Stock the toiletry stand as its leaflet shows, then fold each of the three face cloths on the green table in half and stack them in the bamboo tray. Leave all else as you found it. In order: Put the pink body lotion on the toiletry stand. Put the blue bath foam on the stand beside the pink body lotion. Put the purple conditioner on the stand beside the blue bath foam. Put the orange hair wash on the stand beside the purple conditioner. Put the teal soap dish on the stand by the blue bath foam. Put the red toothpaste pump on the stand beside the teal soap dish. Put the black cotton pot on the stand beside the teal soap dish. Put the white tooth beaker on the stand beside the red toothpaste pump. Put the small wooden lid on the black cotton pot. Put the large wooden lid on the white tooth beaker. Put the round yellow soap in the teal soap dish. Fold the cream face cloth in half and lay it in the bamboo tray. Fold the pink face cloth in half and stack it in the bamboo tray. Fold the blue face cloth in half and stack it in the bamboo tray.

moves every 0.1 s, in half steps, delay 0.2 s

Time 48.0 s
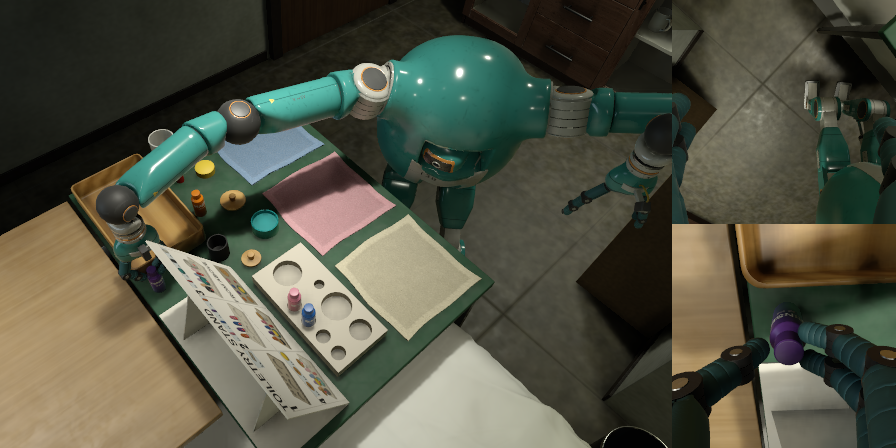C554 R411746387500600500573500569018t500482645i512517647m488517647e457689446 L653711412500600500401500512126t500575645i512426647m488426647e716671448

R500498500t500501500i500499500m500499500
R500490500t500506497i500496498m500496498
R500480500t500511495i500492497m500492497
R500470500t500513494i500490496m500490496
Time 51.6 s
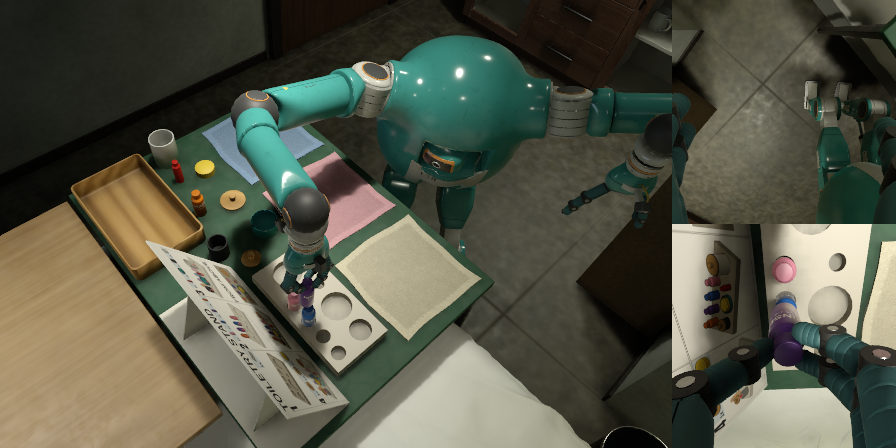C554 R501718364500600500573500569011t500486645i512514646m488514646e472673432 L653710412500600500401500512126t500575645i512426647m488426647e716671448

R521554475
R504564491
R502556498
R500546500
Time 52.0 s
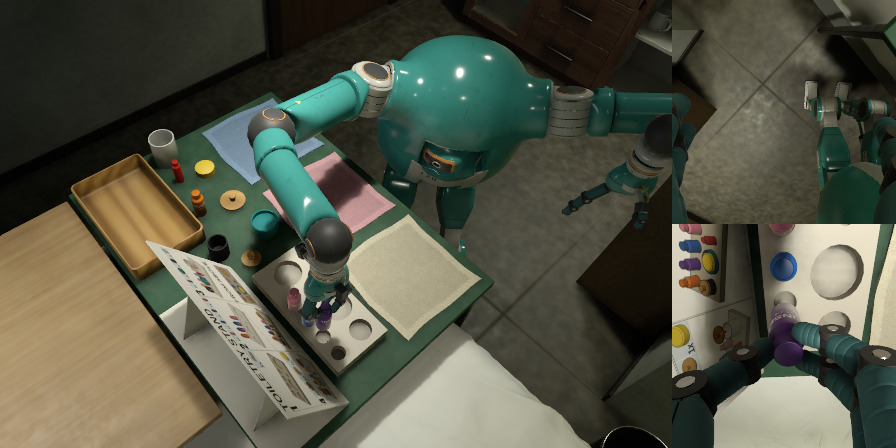C554 R507728358500600500573500569011t500486645i512514646m488514646e477678426 L653711412500600500401500512126t500575645i512426647m488426647e716671448

R498540500
R498530500
R500520500
R502510500
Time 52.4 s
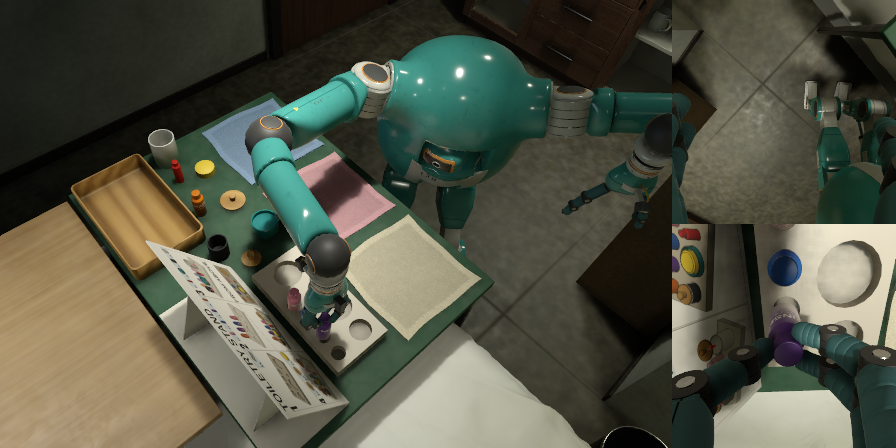C554 R507736358500600500573500569011t500486645i512514646m488514646e475681426 L653711412500600500401500512126t500575645i512426647m488426647e716671448

hold
R500500502
hold
hold
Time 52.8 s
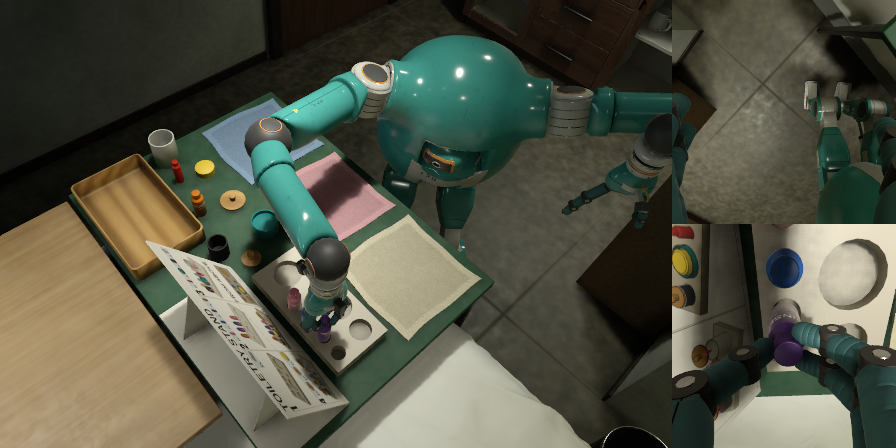C554 R507738358500600500573500569011t500486645i512514646m488514646e475682426 L653711412500600500401500512126t500575645i512426647m488426647e716671448

R498500500502500498500
R498502500503500497500
R498504500503500497500
R498504500502500498500
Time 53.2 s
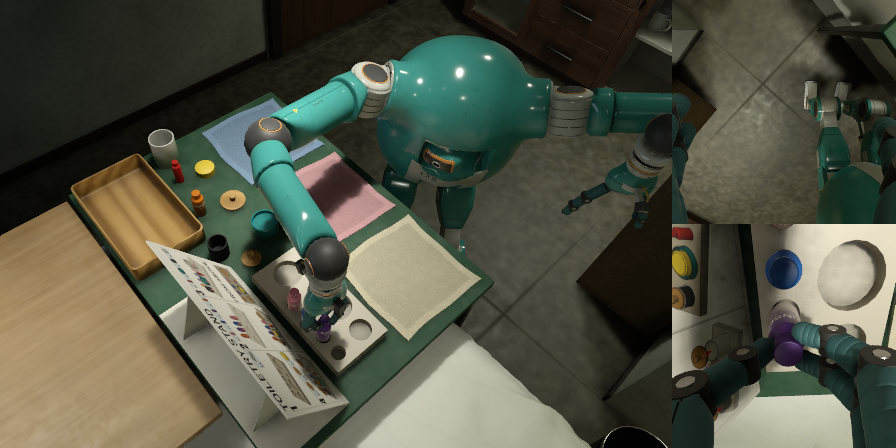C554 R507738358501600501573499569011t500486645i512514646m488514646e475682426 L653711412500600500401500512126t500575645i512426647m488426647e716671448

R498504500502500498500
R500504500
R502506500
R500506500
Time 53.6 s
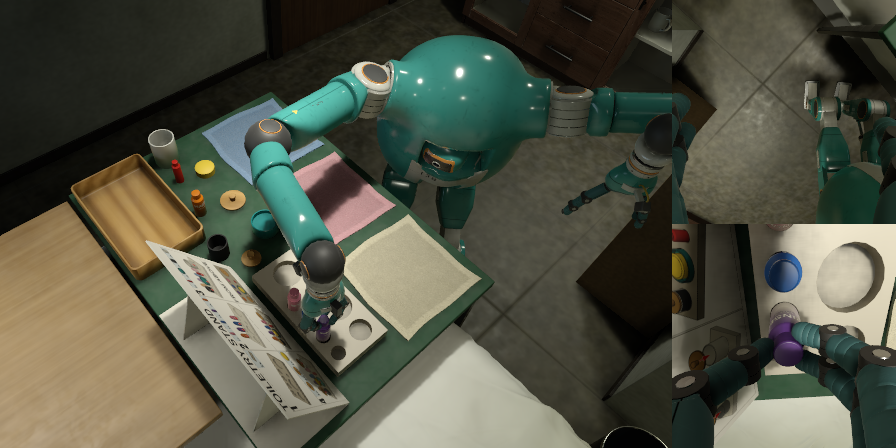C554 R506739358503600502573497569011t500486645i512514646m488514646e475683426 L653711412500600500401500512126t500575645i512426647m488426647e716671448

R500506500
R500508500
R500510500
R500510500
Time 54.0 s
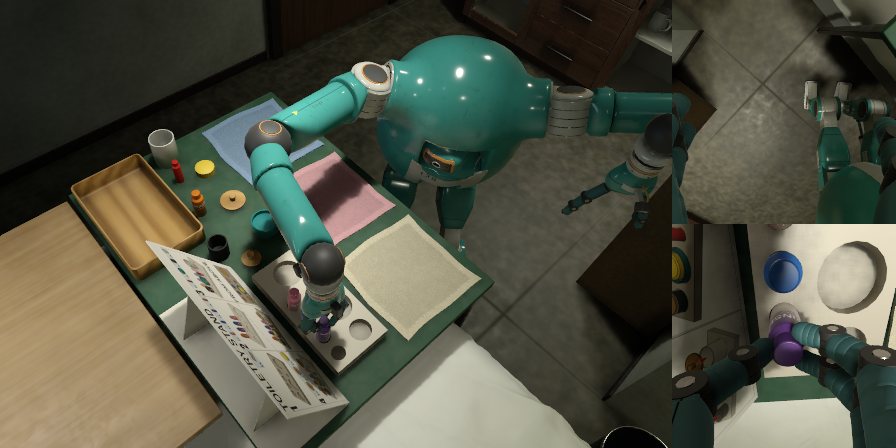C554 R507740358503600502573497569011t500486645i512514646m488514646e475684426 L653711412500600500401500512126t500575645i512426647m488426647e716671448

R500508500
R500508500t500511496i500490496m500489496
R500508500
R500510500
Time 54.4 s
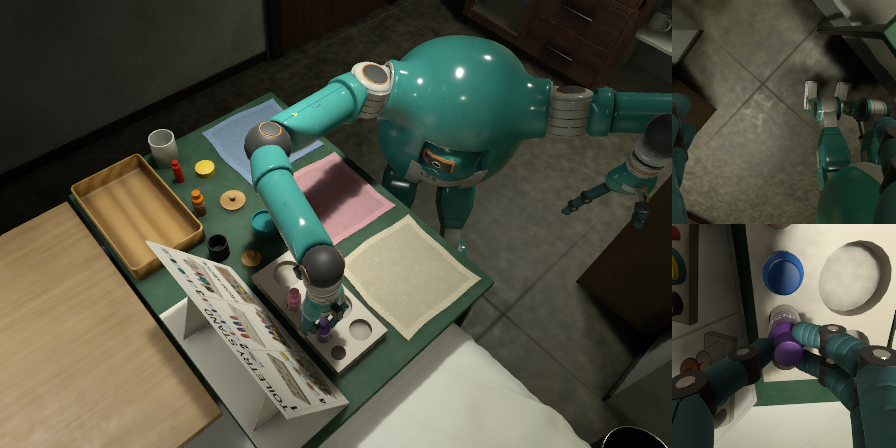C554 R507742358503600502573497569011t500486645i512514646m488514646e475684426 L653711412500600500401500512126t500575645i512426647m488426647e716671448

R500508500
R500504500
hold
hold
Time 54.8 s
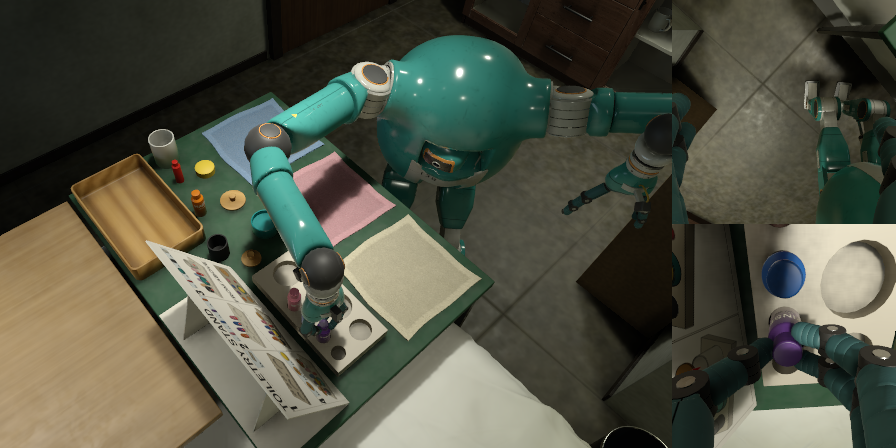C554 R507744358503600502573497569012t500485646i512514646m488514647e475685426 L653711412500600500401500512126t500575645i512426647m488426647e716671448

Rt500507498i500494498m500494498
Rt500501500i500499500m500499500
Rt500499500i500501500m500501500
Rt500498500i500503500m500503500
Rt500497500i500504500m500504500
Rt500494500i500506500m500506500
Rt500490500i500510500m500510500
Rm500508500
hold
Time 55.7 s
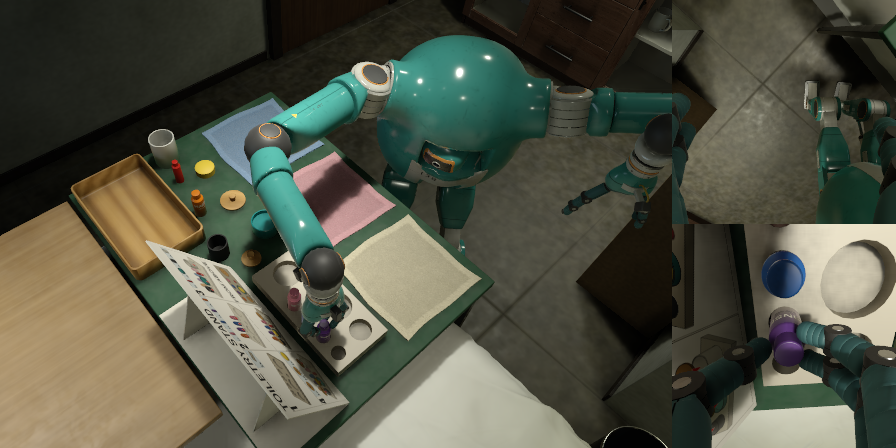C554 R507744358503600502573497569022t500480646i512519647m488519647e475685426 L653711412500600500401500512126t500575645i512426647m488426647e716671448

hold
hold
hold
R500490500
R500478500
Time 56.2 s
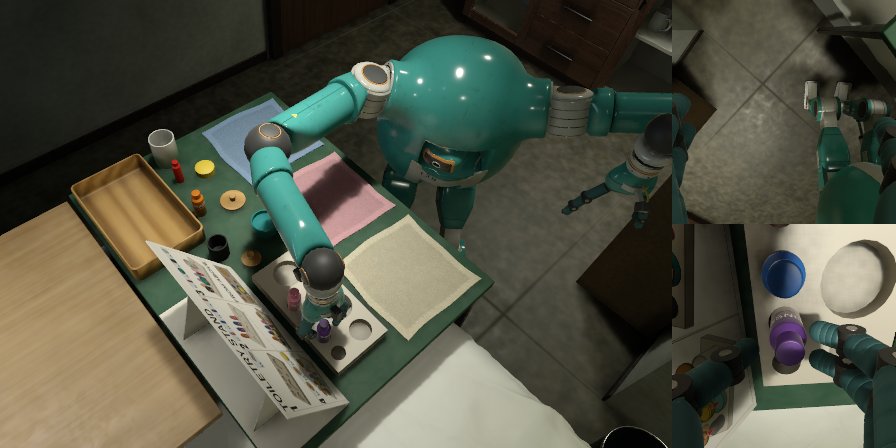C554 R507744358503600502573497569036t500473646i512526647m488526647e475685426 L653711412500600500401500512126t500575645i512426647m488426647e716671448

R500466500
R497458503
R487456513
R474458529
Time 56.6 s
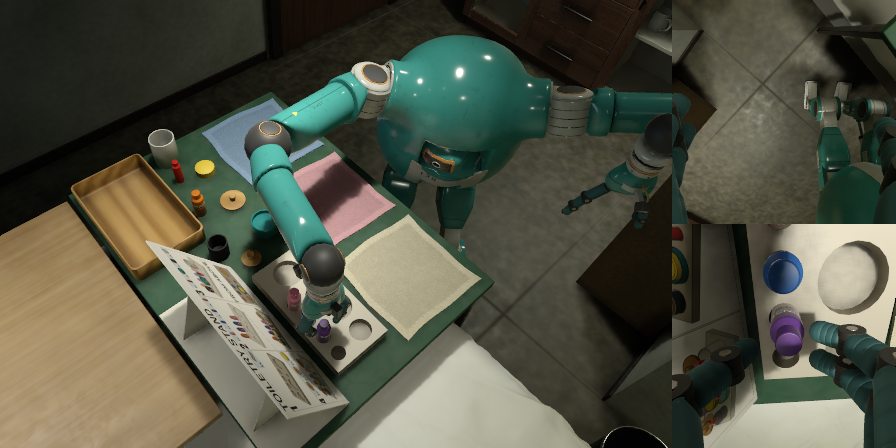C554 R507739358503600502573497569036t500473646i512526647m488526647e475682426 L653711412500600500401500512126t500575645i512426647m488426647e716671448

R455476547e458478549
R442490558e448482561
R435500566500500500500e444496568
R436500568e447496574
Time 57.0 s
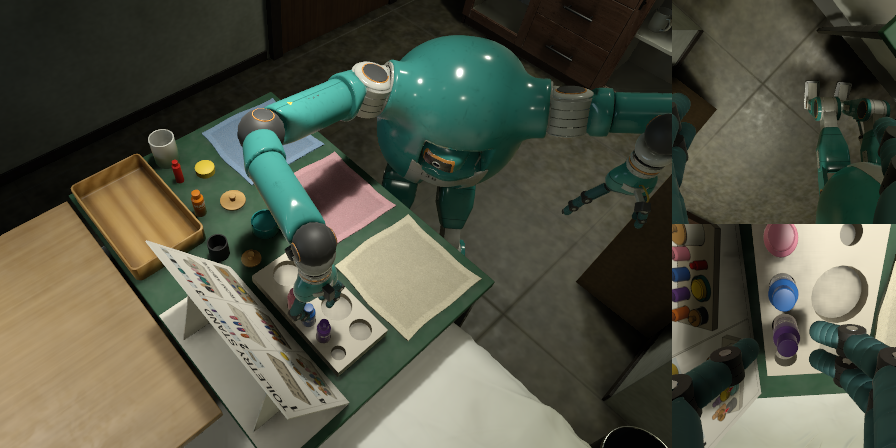C554 R499732365502600502573497569036t500473646i512526647m488526647e467678435 L653711412500600500401500512126t500575645i512426647m488426647e716671448

R434500568500500502500
R434500568
R434500570
R434498568500500500500
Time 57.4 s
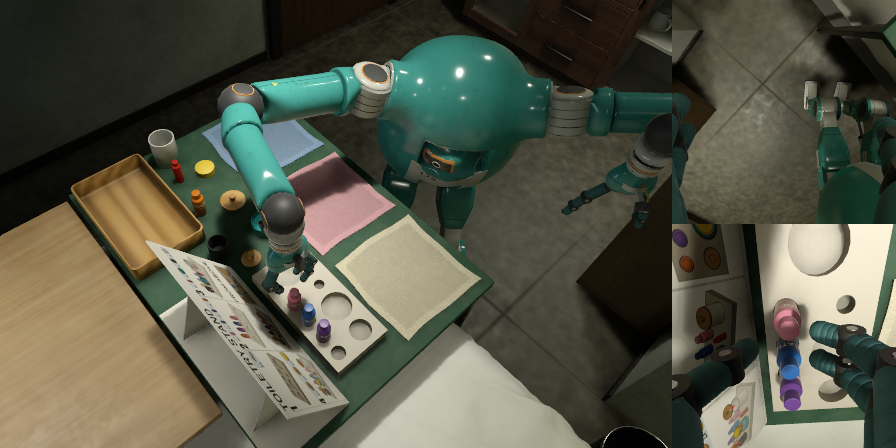C554 R485732380502600501573498569036t500473646i512526647m488526647e457677452 L653711412500600500401500512126t500575645i512426647m488426647e716671448

R434500568
R434500568
R436500568500500500500
R434500568
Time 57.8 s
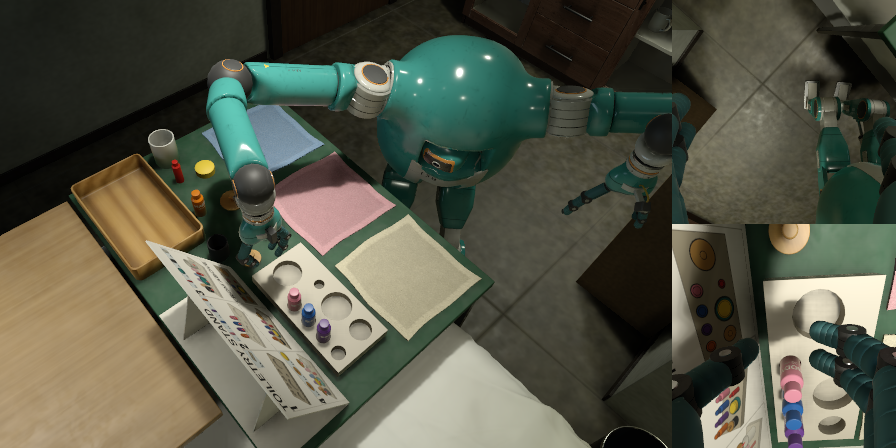C554 R471732395502600501573498569036t500473646i512526647m488526647e451676469 L653711412500600500401500512126t500575645i512426647m488426647e716671448

R434500570500500502500
R434500570
R434498568
R434500568e504500571
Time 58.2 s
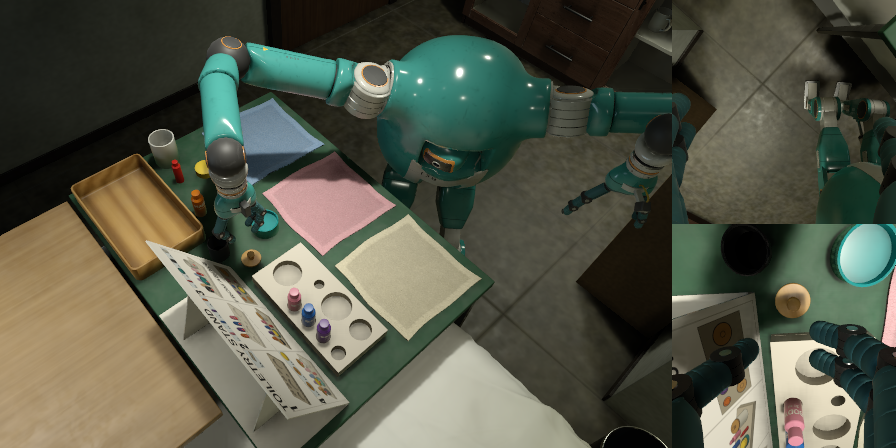C554 R457732410501600501573499569036t500473646i512526647m488526647e449675487 L653711412500600500401500512126t500575645i512426647m488426647e716671448

R434500568
R434500568
R434500568498500502500
R436500568
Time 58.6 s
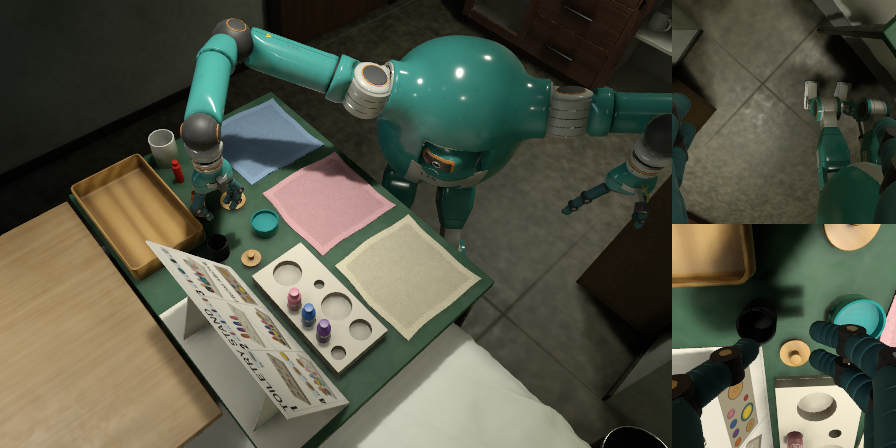C554 R442731425501600501573499569036t500473646i512526647m488526647e451674501 L653711412500600500401500512126t500575645i512426647m488426647e716671448

R439506565
R447516555
R465536535e504506520
R485552516
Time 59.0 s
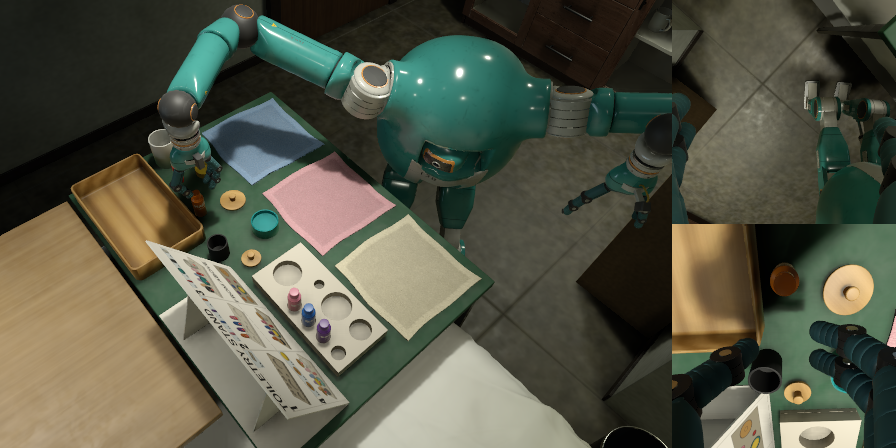C554 R429732439500600500573500569036t500473646i512526647m488526647e454673511 L653711412500600500401500512126t500575645i512426647m488426647e716671448

R495552503
R498542500
R502530500
R502520500
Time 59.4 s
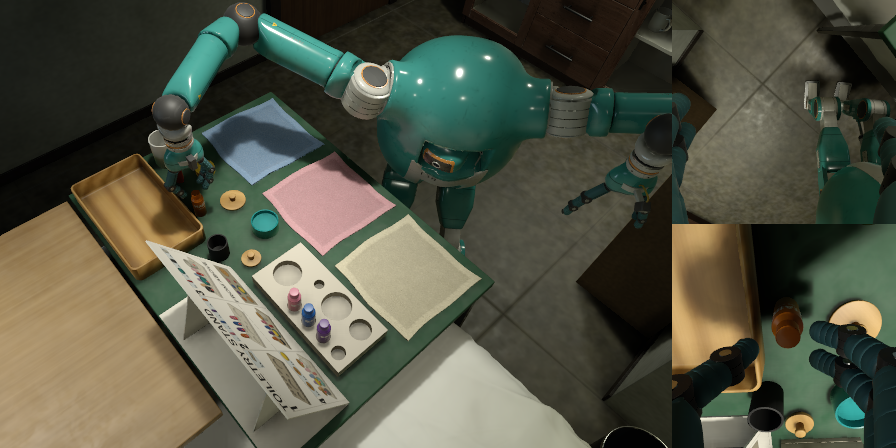C554 R426742442500600500573500569036t500473646i512526647m488526647e454674511 L653711412500600500401500512126t500575645i512426647m488426647e716671448

R500510500
R500504500
hold
hold
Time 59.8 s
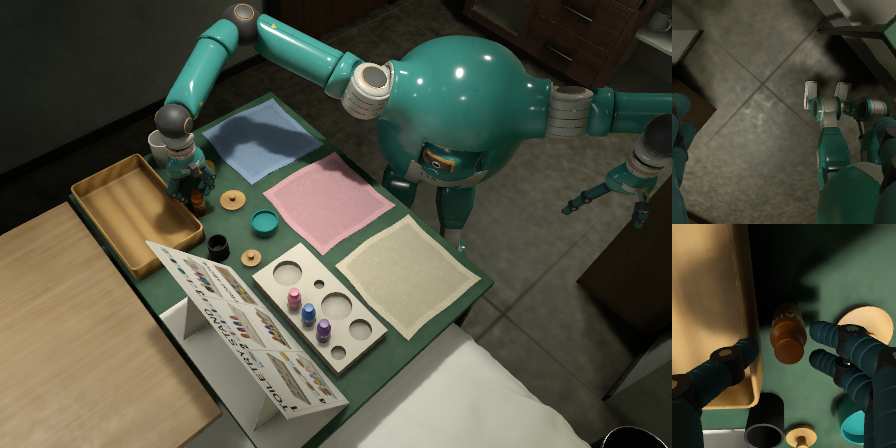C554 R426746442500600500573500569036t500473646i512526647m488526647e453674511 L653711412500600500401500512126t500575645i512426647m488426647e716671448

Rt500505500i500496500m500495500
Ri500495500
Rt500505500i500495500m500495500
Rt500506500i500495500m500494500
Rt500505500i500495500m500495500
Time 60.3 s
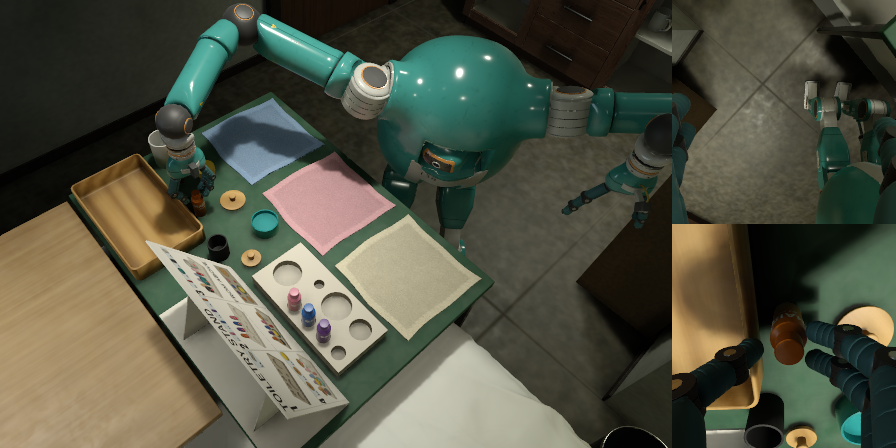C554 R426746442500600500573500569027t500478646i512522647m488522647e453674511 L653711412500600500401500512126t500575645i512426647m488426647e716671448

Rt500505500i500495500m500494500
Rt500505500i500495500m500494500
Rt500505500i500495500m500494500
Rt500503500i500495500m500494500
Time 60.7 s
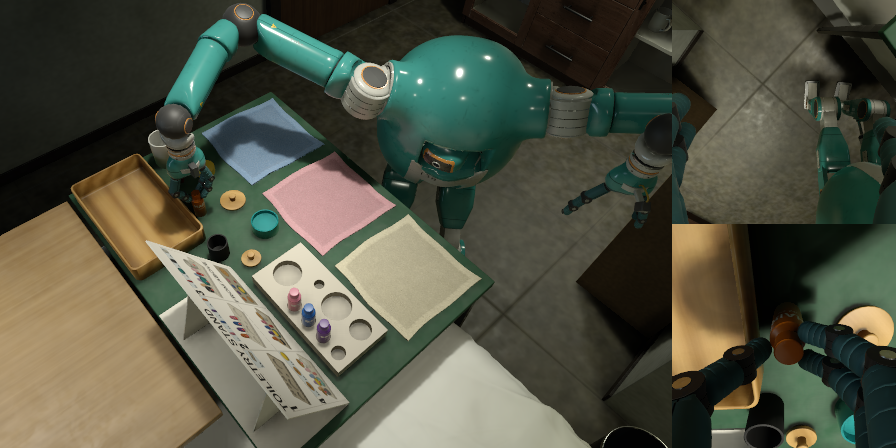C554 R426746442500600500573500569015t500484646i512517647m488516647e453674511 L653711412500600500401500512126t500575645i512426647m488426647e716671448

Rt500503498i500498499m500497498
Rt500508496i500495498m500494497
Rt500513494i500492496m500491496
Rt500514494i500491496
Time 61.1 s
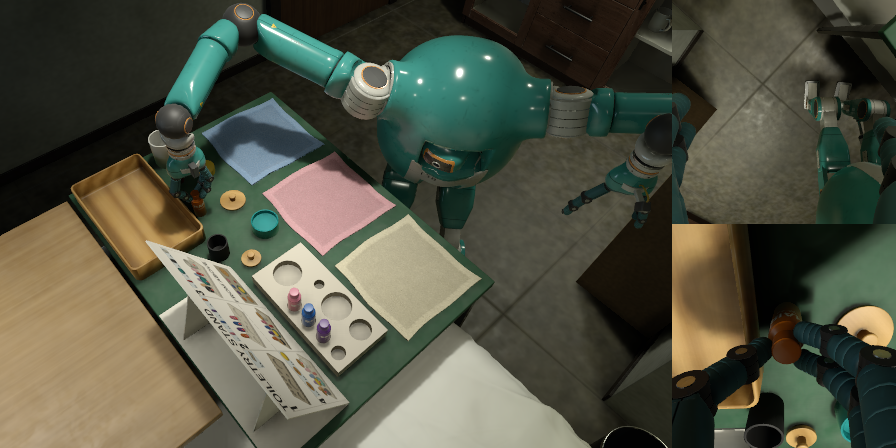C554 R426746442500600500573500569012t500485645i512515647m488514647e453674511 L653711412500600500401500512126t500575645i512426647m488426647e716671448

Rm500490496
Rt500512495
Ri500491497
hold
R500498500
